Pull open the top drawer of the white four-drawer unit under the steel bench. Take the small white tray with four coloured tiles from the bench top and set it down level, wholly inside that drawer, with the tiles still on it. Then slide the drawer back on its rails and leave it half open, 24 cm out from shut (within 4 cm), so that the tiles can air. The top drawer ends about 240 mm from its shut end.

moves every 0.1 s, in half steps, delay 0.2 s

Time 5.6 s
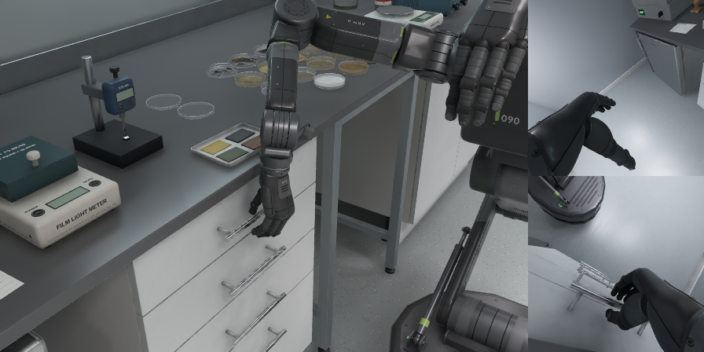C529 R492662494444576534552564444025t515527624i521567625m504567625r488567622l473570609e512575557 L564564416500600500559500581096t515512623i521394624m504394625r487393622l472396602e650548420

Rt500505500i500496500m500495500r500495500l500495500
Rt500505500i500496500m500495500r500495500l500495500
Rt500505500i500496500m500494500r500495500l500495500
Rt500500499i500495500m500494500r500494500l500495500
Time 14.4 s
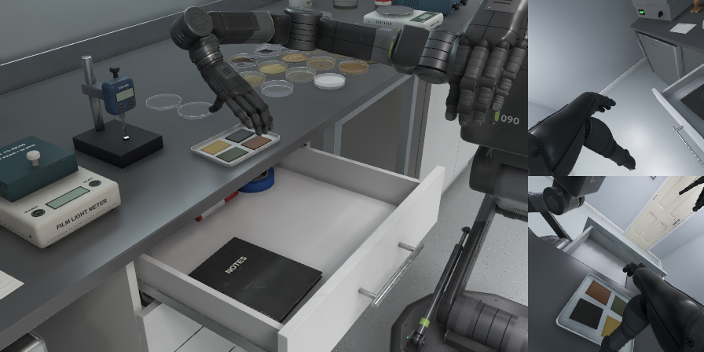C529 R481620524503600502576499435096t515464607i521630607m504630608r487630606l469623586e518585582 L564564417500600500559500581096t515512623i521394624m504394625r487393622l472396602e650548420

R502536502500498500500t500505504i500494505m500494504r500496503
R500544502
R500540502500498500500t500501500m500499500
R502530500t500504501i500495502m500498500
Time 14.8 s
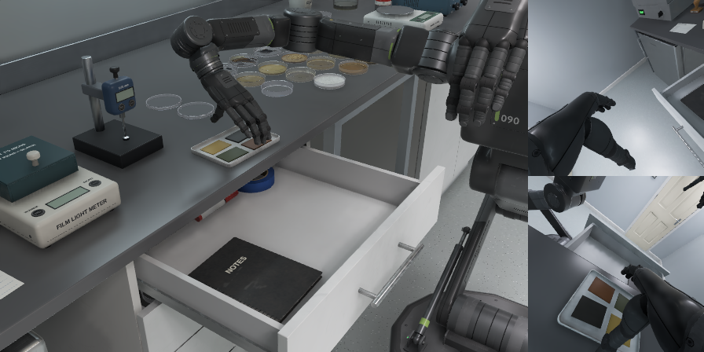C529 R481626524503600502576499435096t515470612i521623613m504623614r488624611l471619591e518585583 L564564416500600500559500581096t515512623i521394624m504394625r487393622l472396602e650548420

R504514500t500501500i500499500m500500501
R504504500i500498501m500499501
Rt500505503i500496502m500498501
Rt500512507i500492504m500496501
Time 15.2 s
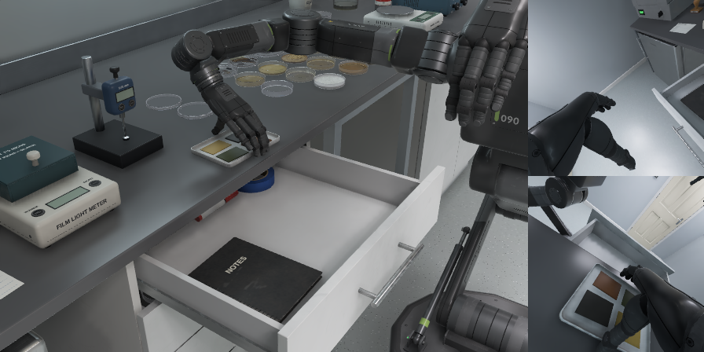C529 R481632524503600502576499436096t515472613i521620615m504622615r488622612l471619591e518587583 L564564417500600500559500581096t515512623i521394624m504394625r487393622l472396602e650548420

Rt500495498i500501500m500500501r500499501l500499501
Rt500492495i500499502m500496504r500493505l500494505
Ri500505498m500491507r500489508l500490509
Rt500507503i500497501m500498500r500494504l500495504
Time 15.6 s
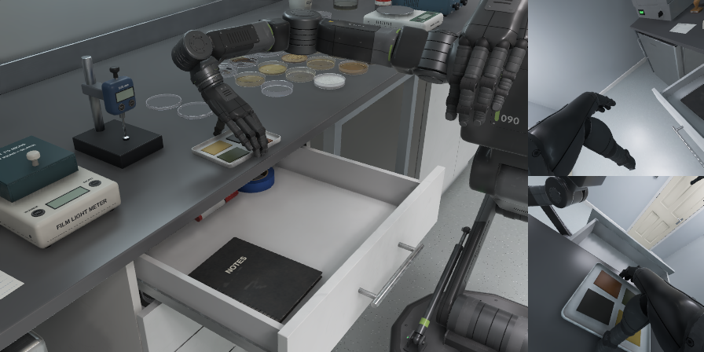C529 R481632524503600502576499436096t515475615i521617617m504620616r488622612l472618591e518587583 L564564417500600500559500581096t515512623i521394624m504394625r487393622l472396602e650548420

Rt500521510i500490503m500496499l500498501
Rt501531512i500483506m500494500r500500499l500501500
Rt501527508i500485505m500493502r500499501l500499501
Rt501526506i500484505m500493502r500497502l500498502
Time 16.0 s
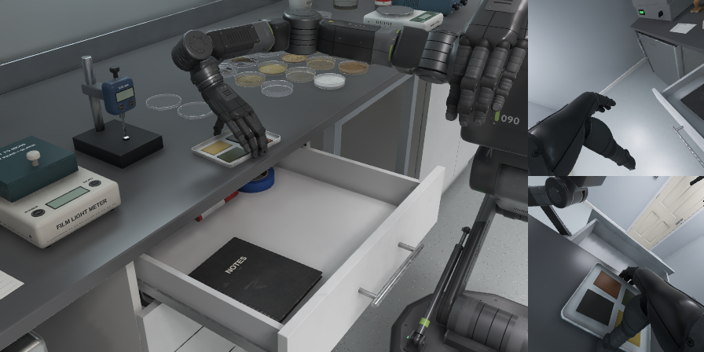C529 R481632524503600502576499436096t515481619i521613618m504614618r488614617l471611597e518587583 L564564417500600500559500581096t515512623i521394624m504394625r487393622l472396602e650548420

Ri499482506m500492503r500495502l500497502
Rt500526505r500493502l500497502
Ri499481506m500492503
Rr500495502
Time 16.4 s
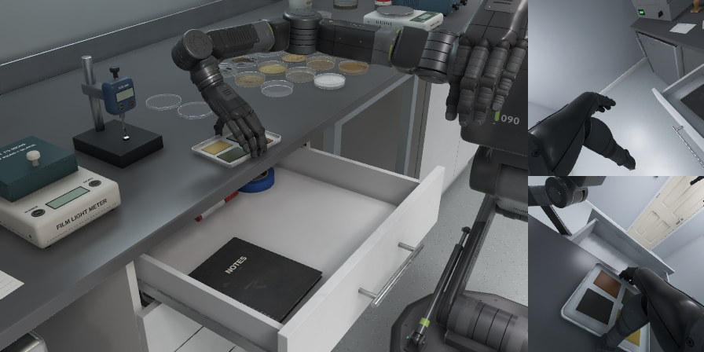C529 R481632524503600502577499436096t516483620i521613619m504613620r488613618l472608600e518586583 L564564416500600500559500581096t515512623i521394624m504394625r487393622l472396602e650548420

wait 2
R502494502
R502488502
R502476500
R504464498t498524504i500483505m501493501r501495502
R504462500t497523504m501494501
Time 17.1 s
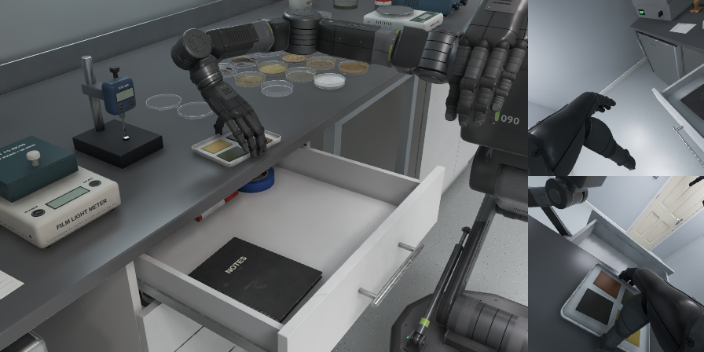C529 R481631524503600502576499436096t516483620i521613620m504613620r487612619l472607600e518586583 L564564416500600500559500581096t515512623i521394624m504394625r487393622l472396602e650548420

R504468500t497521504r501494502
R502480500t497520504
R502490500t497519503i500483505
Rt497518503
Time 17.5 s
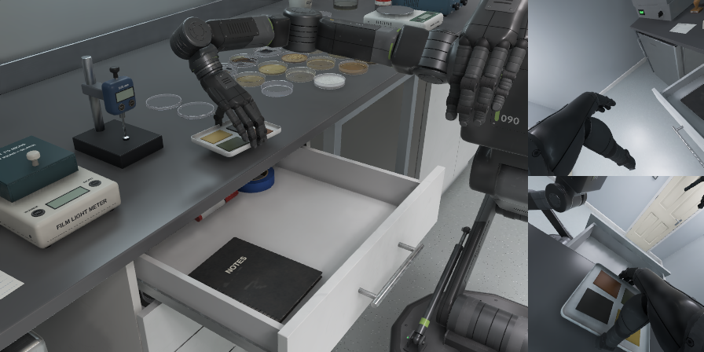C529 R481625524503600502576499436096t516484620i521613619m504614620r488613619l472607600e518585582 L564564416500600500559500581096t515512623i521394624m504394625r487393622l472396602e650548420

hold
hold
R510496497
R521496492r500493502
R540494482500498502500t497519504
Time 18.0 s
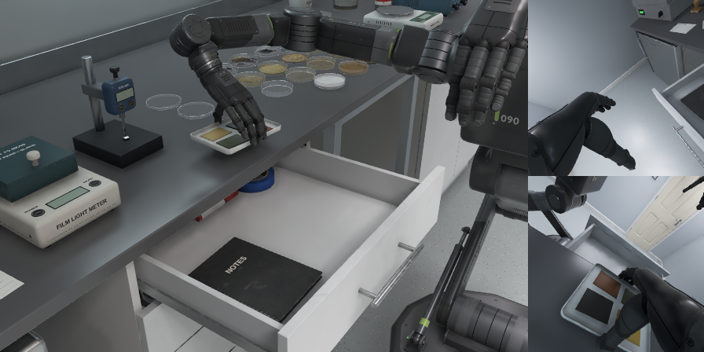C529 R481624524503600502576499436096t516483620i521613620m504613620r488613619l472607600e518585582 L564564417500600500559500581096t515512623i521394624m504394625r487393622l472396602e650548420

R559494472t497520504i499482505
R578492462500496500500t498521504
R591492455
R600492450500496498500
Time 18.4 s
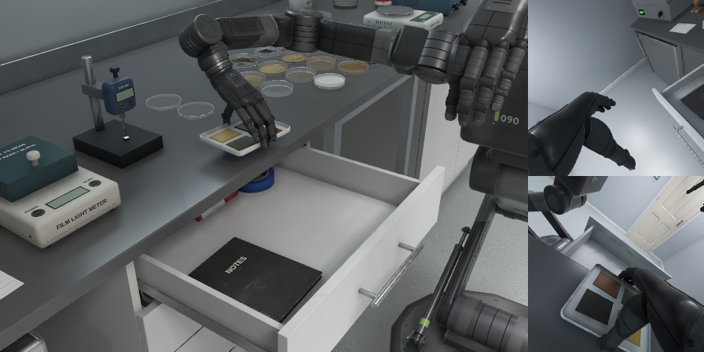C529 R490623520502600502577500436096t515483620i521612620m504613620r488612619l472607600e520587586 L564564417500600500559500581096t515512623i521394624m504394625r487393622l472396602e650548420

R600492450
R600492450498496500500
R599492452498496500500
R599500452
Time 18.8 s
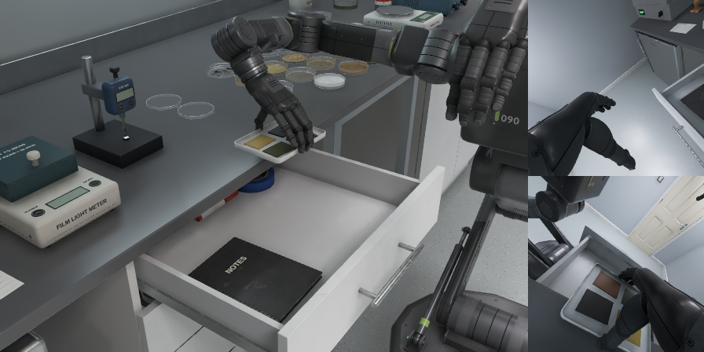C529 R510622509502600503579500439096t515483620i521612620m504613620r488612619l472607600e520587587 L564564416500600500559500581096t515512623i521394624m504394625r487393622l472396602e650548420

R597512452500498498500
R583540460498496498500
R561570470
R536594484
